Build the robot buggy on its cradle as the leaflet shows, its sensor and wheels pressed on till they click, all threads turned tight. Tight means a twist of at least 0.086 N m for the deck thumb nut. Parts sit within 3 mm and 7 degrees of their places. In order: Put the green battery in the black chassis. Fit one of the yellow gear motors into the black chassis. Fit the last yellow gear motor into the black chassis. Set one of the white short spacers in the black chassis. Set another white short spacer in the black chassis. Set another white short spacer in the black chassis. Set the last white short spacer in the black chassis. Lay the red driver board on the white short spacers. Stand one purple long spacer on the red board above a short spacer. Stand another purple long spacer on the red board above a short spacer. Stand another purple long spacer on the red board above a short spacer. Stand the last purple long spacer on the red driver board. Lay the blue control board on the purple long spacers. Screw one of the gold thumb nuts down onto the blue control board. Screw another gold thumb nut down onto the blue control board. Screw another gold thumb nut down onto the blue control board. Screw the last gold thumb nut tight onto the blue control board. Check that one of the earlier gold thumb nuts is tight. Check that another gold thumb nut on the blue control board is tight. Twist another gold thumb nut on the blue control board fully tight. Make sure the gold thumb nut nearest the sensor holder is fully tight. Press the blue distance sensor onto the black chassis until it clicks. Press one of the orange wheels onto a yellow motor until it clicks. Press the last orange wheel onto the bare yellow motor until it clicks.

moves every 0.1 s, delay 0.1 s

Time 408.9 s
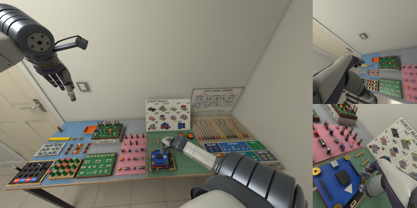C535 R518676355500600500453500588018t515531624i523564625m506564625r490540566l479539559e596624285 L418551339500600500562500421096t515512623i521394624m504394625r487393622l472396602e396533251

R500500500501500500500t500498500
Rt500499500
hold
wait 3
R499500500
hold
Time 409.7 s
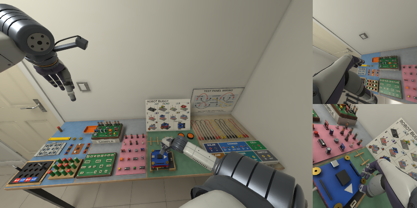C535 R518675355500600500453499588020t515529624i524564625m506564625r490540566l479539559e596624284 L418551339500600500562500421096t515512623i521394624m504394625r487393622l472396602e396533251

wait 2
Rt500505500i500496500m500495500
hold
Rt500502500i500495500m500495500
R500500500t500499500i500495500m500495500
Ri500495500m500495500
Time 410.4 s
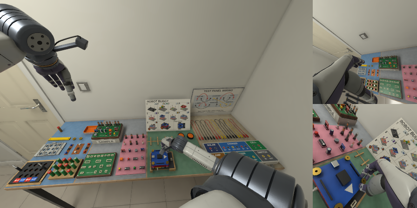C535 R517675355500600500453499588013t515531625i524559625m506559625r490540566l479539559e596624285 L418551339500600500562500421096t515512623i521394624m504394625r487393622l472396602e396533251

Ri500495500m500500499
Ri499494500
Rt501508498i499498499m500496498
Rt502518495i498493497m500491497r500501498l500500498
Rt502522492i497491495m500489496r500500497
